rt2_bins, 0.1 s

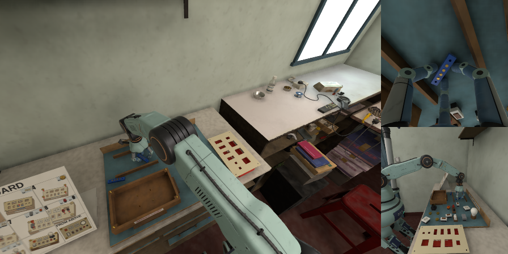R 596 252 29, 0 1 -100, 57 -82 0, 33, tips 0 -25 147, 21 12 146, -21 13 146. Base. Camera 49 180 732, 67 -26 -70, -36 -93 0

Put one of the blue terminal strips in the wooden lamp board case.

0 128 128 128 128 128 128 206 128 132 128 125 126 128 131 126 128 128 128 128
